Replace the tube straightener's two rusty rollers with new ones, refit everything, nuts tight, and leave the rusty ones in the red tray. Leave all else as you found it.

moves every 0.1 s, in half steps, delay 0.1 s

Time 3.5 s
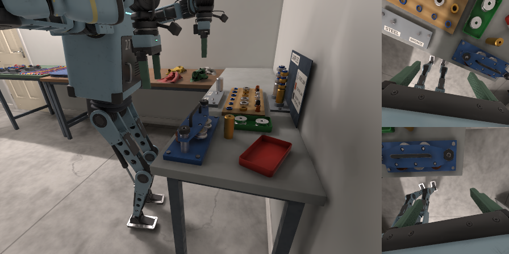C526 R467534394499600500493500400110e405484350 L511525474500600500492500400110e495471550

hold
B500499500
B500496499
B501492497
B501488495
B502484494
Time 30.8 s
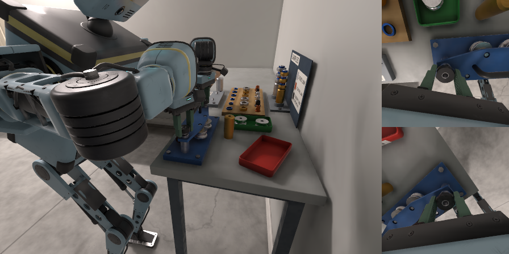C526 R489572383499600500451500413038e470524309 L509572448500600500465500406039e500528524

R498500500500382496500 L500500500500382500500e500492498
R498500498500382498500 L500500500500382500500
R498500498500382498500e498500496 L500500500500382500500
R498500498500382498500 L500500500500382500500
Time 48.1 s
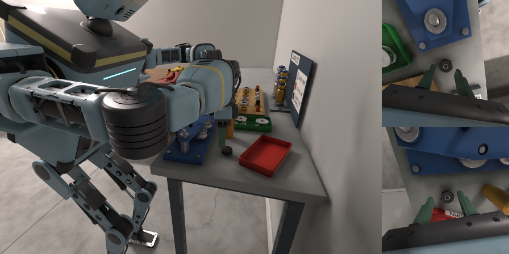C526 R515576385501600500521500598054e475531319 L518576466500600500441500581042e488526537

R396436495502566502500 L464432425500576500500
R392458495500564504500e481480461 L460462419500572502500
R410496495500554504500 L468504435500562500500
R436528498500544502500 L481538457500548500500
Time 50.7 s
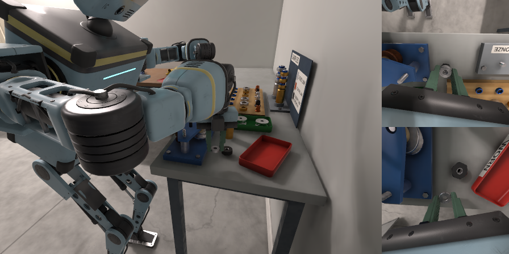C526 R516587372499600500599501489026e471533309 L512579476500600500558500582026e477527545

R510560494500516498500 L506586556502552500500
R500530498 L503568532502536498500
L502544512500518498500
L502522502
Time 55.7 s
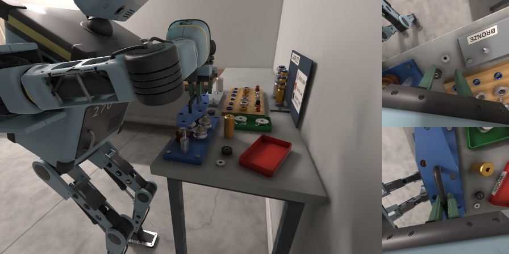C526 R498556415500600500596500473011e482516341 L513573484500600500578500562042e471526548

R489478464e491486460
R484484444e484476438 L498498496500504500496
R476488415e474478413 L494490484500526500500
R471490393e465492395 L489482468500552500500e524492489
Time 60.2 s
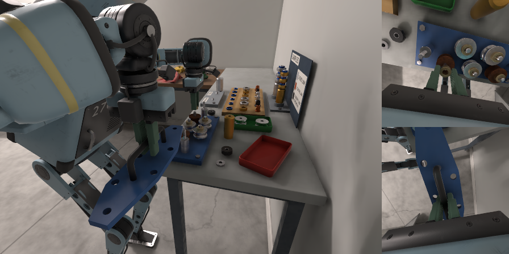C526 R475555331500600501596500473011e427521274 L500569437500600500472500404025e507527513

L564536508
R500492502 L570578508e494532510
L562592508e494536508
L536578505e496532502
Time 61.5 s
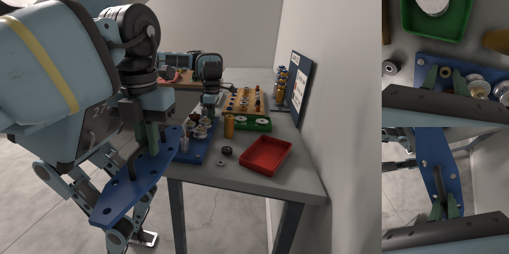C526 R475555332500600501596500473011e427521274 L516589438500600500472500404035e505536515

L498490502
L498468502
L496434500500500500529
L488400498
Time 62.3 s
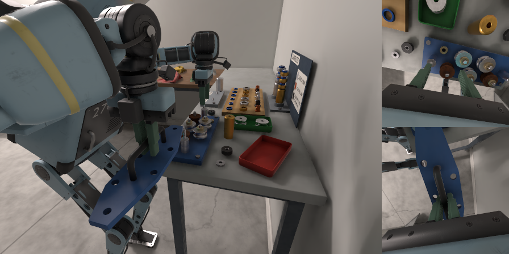C526 R475555332500600501596500473011e427521274 L507564437500600500472500404064e507525514

L452584497
L476594499
L492578500
L498556500
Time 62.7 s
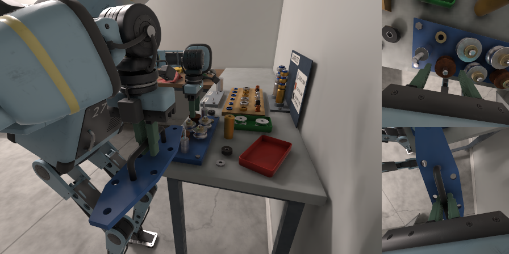C526 R475555332500600501596500473011e427521274 L499582437500600500472500404064e507533513

L500534502498500500478
hold
hold
hold
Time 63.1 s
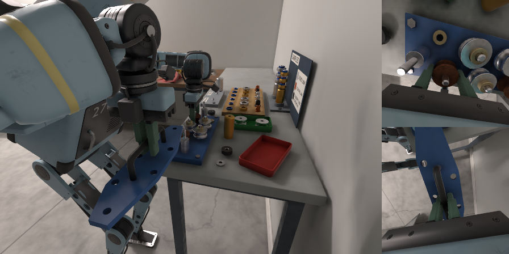C526 R475555332500600501596500473011e427521274 L499587437499600500472499404052e506536514

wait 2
L500478500
L500456500
L500430500e506458496
L504414498
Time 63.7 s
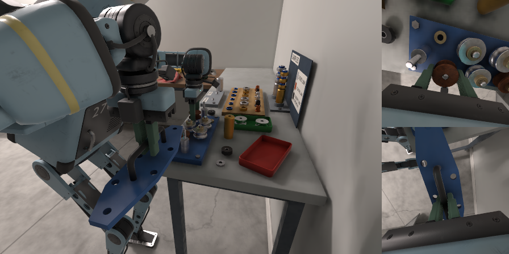C526 R475555332500600501596500473011e427521274 L499578437499600499472499404052e507531514

L525420481
L549438459
L576462438
L594482423
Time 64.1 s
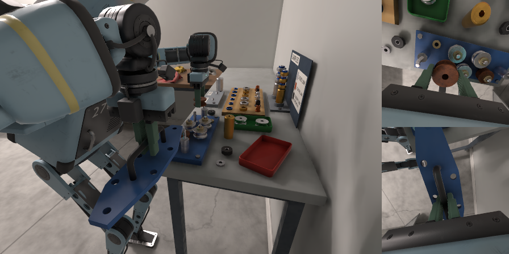C526 R475555332500600500596500473011e427521274 L509565429499600500472500404052e511525505

L602500417e529496413
Re500496500 L604510417e523494413
L604516417
R500490502500500498500 L602520417
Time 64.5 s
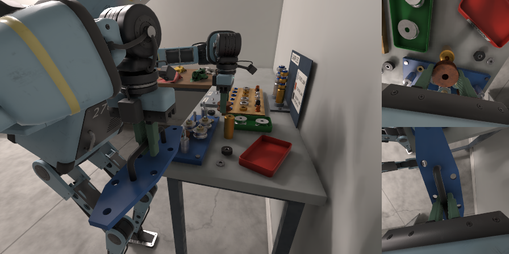C526 R475554332500600500596500473011e427521274 L531566410499600500472500404052e516524485

L594530423
R498490500 L590534429
L578542438
L566548448
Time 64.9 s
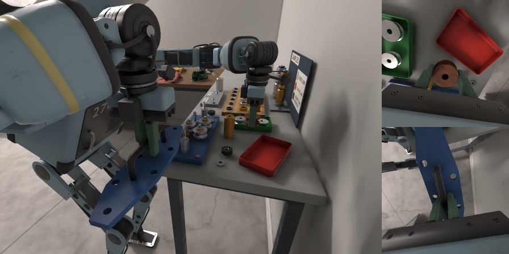C526 R475555332500600500596500473011e427521274 L549573396498600500472499404052e517526468

L557552454
L539560469
L518570487
L506564496
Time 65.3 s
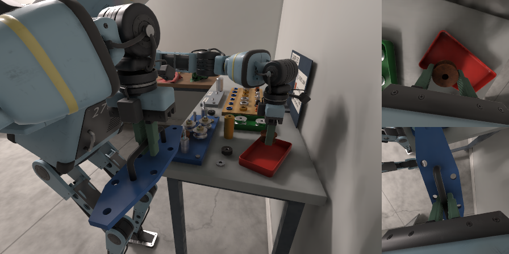C526 R475555331500600501596500473011e427521274 L559587387499600500472499404052e513532449

L502548500
L500524500
hold
hold
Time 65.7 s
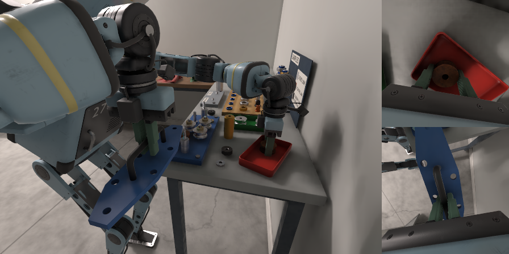C526 R475555332500600501596500473011e427521274 L560593387500600500472500404052e512535448

hold
L498506502500500500510
hold
hold
hold
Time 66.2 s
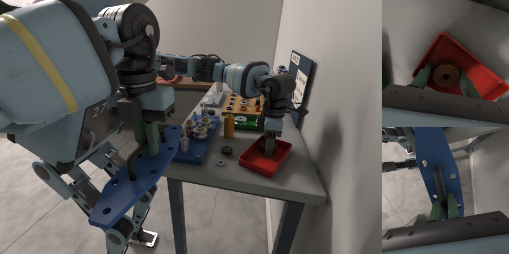C526 R475555332500600501596500473011e427521274 L560593387500600500472500404062e513535448

L500500502
L500484502
L500460502
L498438504
L493434520
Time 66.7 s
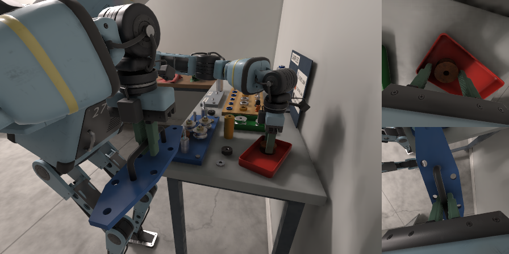C526 R475555332500600501596500473011e427521274 L560586387500600500472500404062e513531449

L488452556
L483474590
L477494611
L475506621
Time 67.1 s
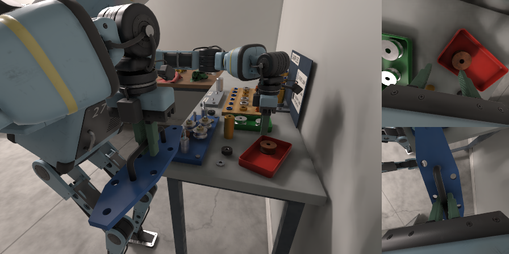C526 R475555332500600501596500473011e427521274 L556579404500600500472500404062e517529471

L472514625
L472516623
L475520619
L477520603
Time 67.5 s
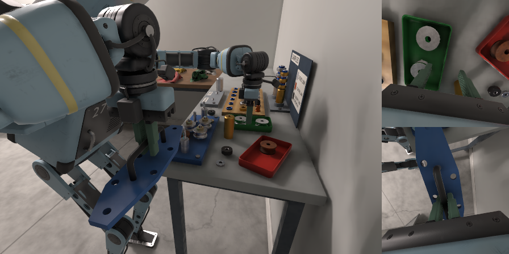C526 R475555332500600501596500473011e427521274 L551582430500600500472500404062e513531498

L484514574
L491508542
L495504518
hold
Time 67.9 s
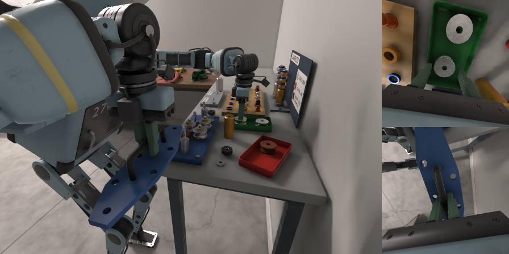C526 R475555332500600501596500473011e427521274 L549584441500600500472500404062e509532508

hold
L500500500500458500504
L500500500500414500500
L500502500500398500500e500498500
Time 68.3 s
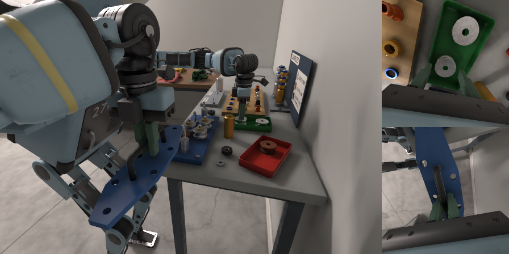C526 R475555332500600501596500473011e427521274 L549584441500600500503500400066e509533508

L500504500500396500500
L500504502498394500500
L500504502498394500500
L500504500500394500500
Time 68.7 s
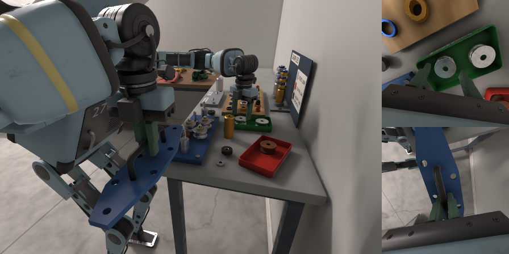C526 R475555332500600501596500473011e427521274 L549585441500600499573500432066e509534508

L498506500500400500500
L498516500500430500500
L500524502500464500500
L500530502500486500500
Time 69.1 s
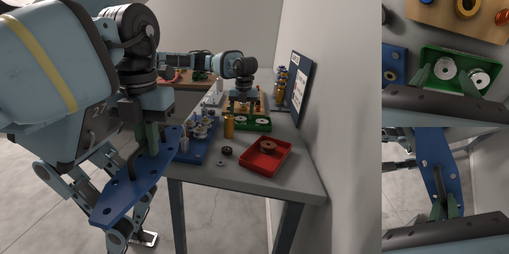C526 R475555332500600501596500473011e427521274 L549589441500600500598500478066e509536508

L500530502500496500475e500508498
L500518500
L500506500
hold
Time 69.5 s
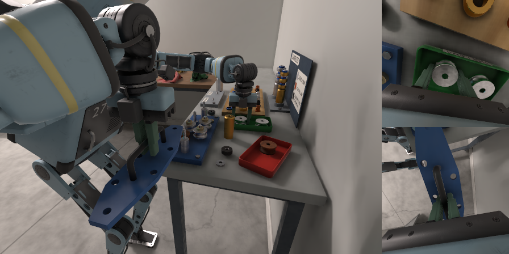C526 R475555332500600501596500473011e427521274 L549593441500600500598500480050e509537508

L498500502
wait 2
L500482502
L498462502500504500500
L488432498498522500500
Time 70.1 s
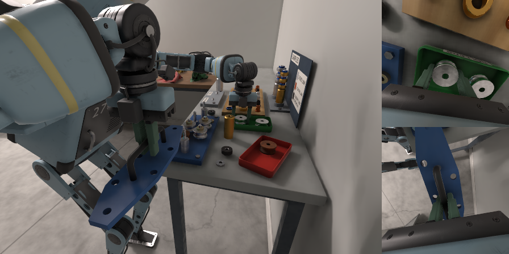C526 R475555332500600501596500473011e427521274 L549589441500600500598500479050e509536508

L472414497500542500500
L444414494500564500500
L416426492500582500500
L398442493500590500500e489472524
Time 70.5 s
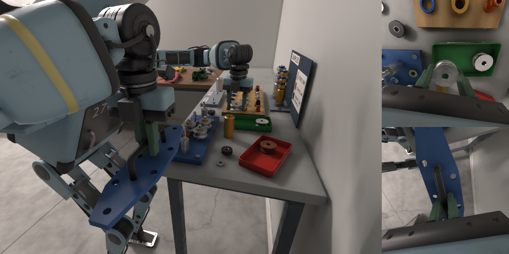C526 R475555332500600501596500473011e427521274 L537572440500600500578500438050e508529511

L390454491500590500500e491476518
L386466491500590500500e494486514
L386480491500590502500e498492504
L390502491500588502500e500502500
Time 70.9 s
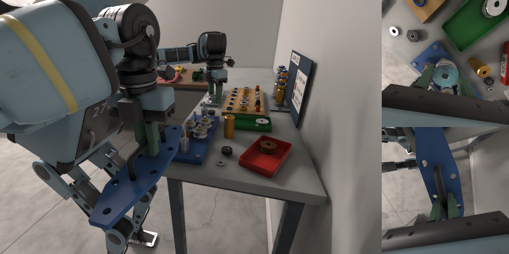C526 R475555332500600501596500473011e427521274 L513565438500600500522500402050e507525514

L400522491500582500500e504514490
L434532494500564500500e504520490
L468534497500542502500e502520496
L490520500500520502500e500512500
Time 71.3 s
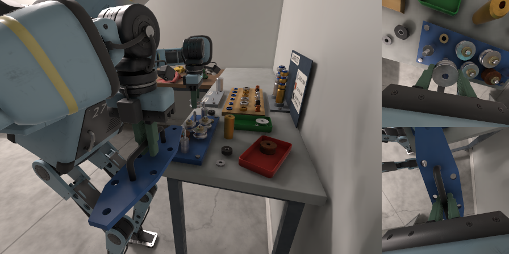C526 R475555331500600501596500473011e427521274 L499571437500600500474500404050e507529513

Le500504500
hold
L498498500
L498502500
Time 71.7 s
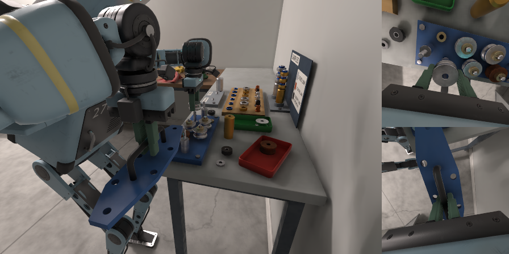C526 R475555332500600501596500473011e427521274 L499572437500600500471500404050e507530513

L498514500
L498530500
L498544500
L498552500
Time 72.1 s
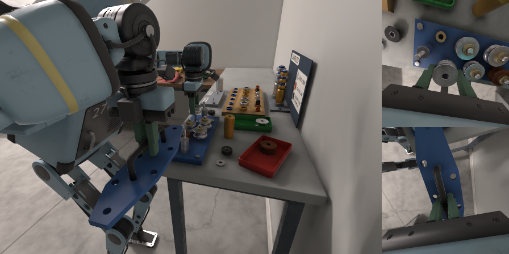C526 R475555332500600501596500473011e427521274 L498578437500600500472500404050e507533513

L498546500
L498536500
L498520500
hold
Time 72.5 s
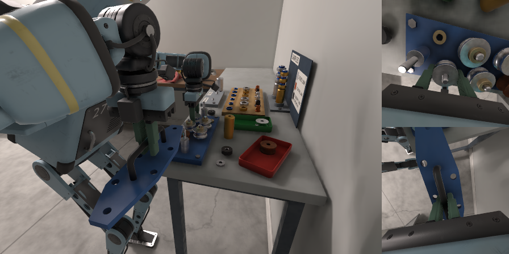C526 R475555332500600500596500473011e427521274 L498586437500600500472500404050e506537514

hold
L498504500500500500512
hold
hold
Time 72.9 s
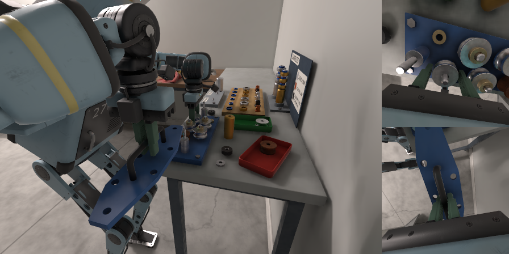C526 R475555332500600501596500473011e427521274 L498587437500600500472500404062e506538513

hold
L500490502
L500476502
L502452500e504468500
L506426500
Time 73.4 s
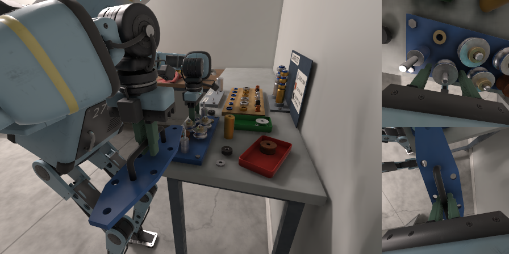C526 R475555332500600501596500473011e427521274 L498583437500600500472500404062e507534513

L522410503500504500474
L546412507500506500500
L562440508500506500500
L564490508500506500500
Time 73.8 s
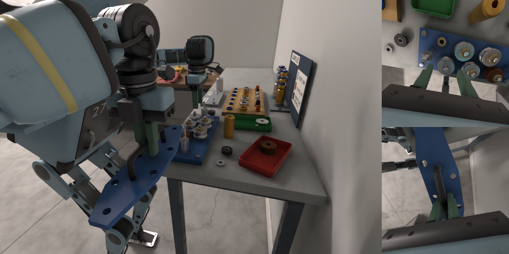C526 R475555332500600501596500473011e427521274 L506565437500600500469500405041e507526513

L552538505500506500500
L534576505500506500500
L518582505e494532508
L506562502500502498500
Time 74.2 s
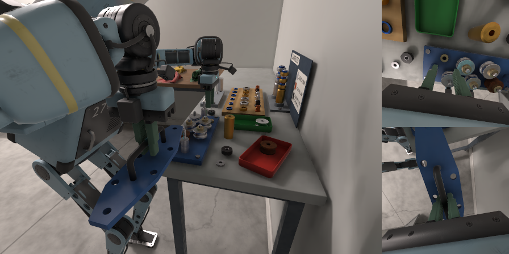C526 R475555332500600501596500473011e427521274 L515575438499600500465500407036e506532515

L500532500500502498500
L498512500
hold
hold
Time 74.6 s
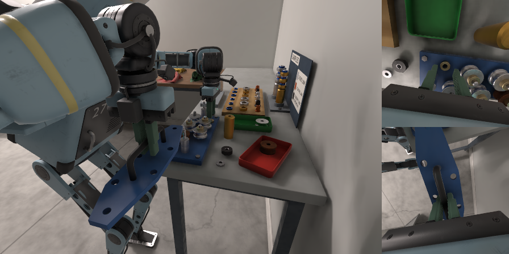C526 R475555332500600501596500473011e427521274 L516582438500600500464500407036e506534515

L498512502500504500500
L500528502500510500500
L500534502500512500500
L500530502498512500500
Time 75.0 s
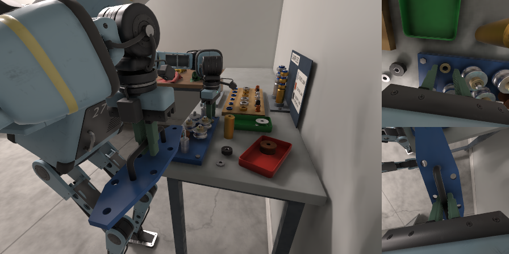C526 R475555332500600501596500473011e427521274 L516586438500600500458500409036e505536515

L500518502
L498506502
L498500500
L498500500500500500478
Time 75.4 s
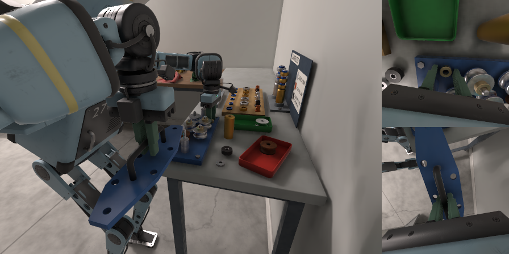C526 R475555332500600501596500473011e427521274 L516589439500600499456499410036e505537516

hold
hold
hold
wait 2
L500484500
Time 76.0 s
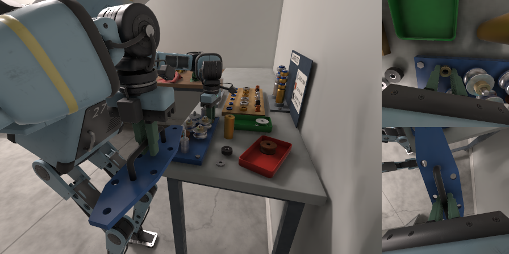C526 R475555332500600501596500473011e427521274 L516589439500600499455499410024e505537516

L496464500500496500500
L480438499500490500500
L460422497500484500500
L436430494500482500500e506464494
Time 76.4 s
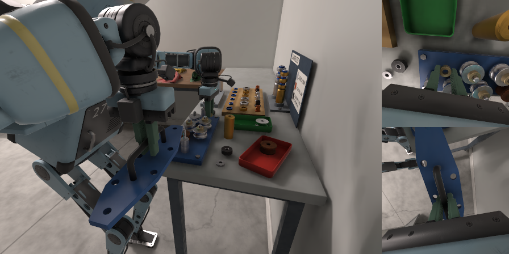C526 R475555332500600501596500473011e427521274 L512577438500600499462499408024e506533515

L422452494502484500500
L438484494500488500500
L464508497500490502500
L484512500
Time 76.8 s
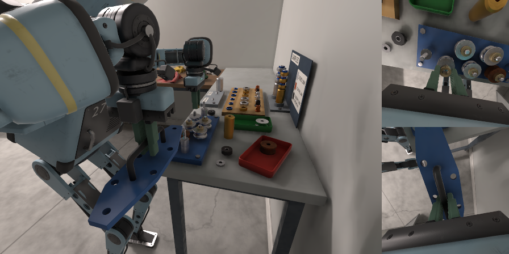C526 R475555331500600501596500473011e427521274 L499572437500600500471500404024e507530513

hold
hold
hold
L500514502
L498530502
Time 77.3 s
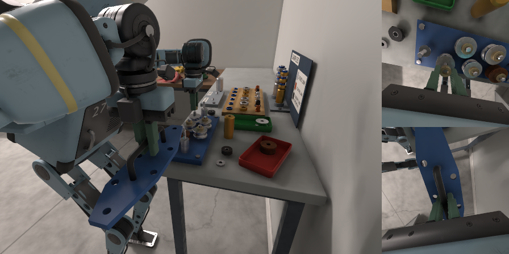C526 R475555332500600501596500473011e427521274 L499574437500600500472500404024e507531513

L498536500
L500532500
L500520500
hold
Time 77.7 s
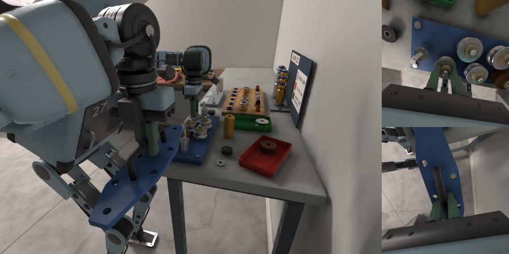C526 R475555332500600501596500473011e427521274 L499580437500600500472500404024e506534513

hold
L498502502500502500512
hold
hold
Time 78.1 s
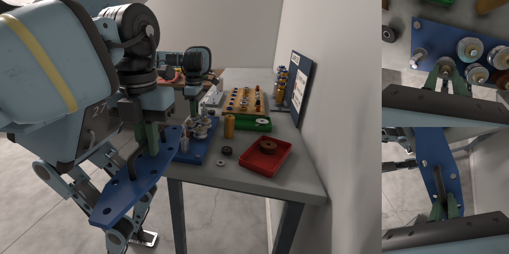C526 R475555332500600501596500473011e427521274 L498580437500600500471500404036e506534514

hold
L500490500
L500476500
L494460486
L487450460e527470453
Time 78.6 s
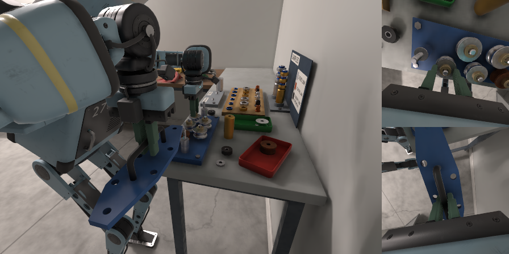C526 R475555332500600501596500473011e427521274 L498577437500600500471500404036e508532512

L478456429e538470415
L473470403e541482389
L467488389e534490371
L465504387e522496369
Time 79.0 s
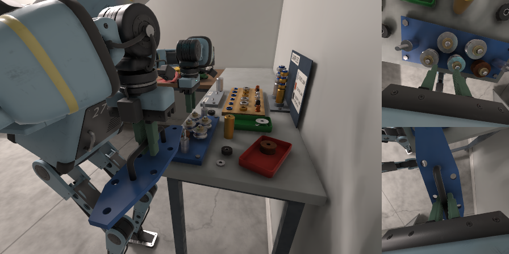C526 R475554332500600500596500473011e427521274 L494569419500600500471500404036e516527489

L469522401
L476542423
L485548452
L495542480
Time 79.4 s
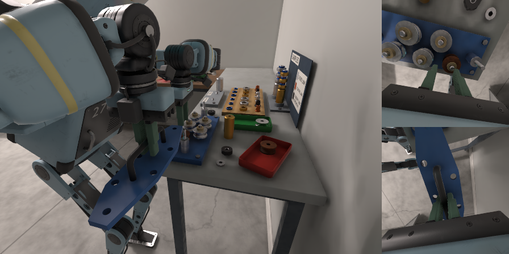C526 R475555331500600501596500473011e427521274 L487575400500600501471501404036e517531470

L500528498498500500479
hold
L500502502
hold
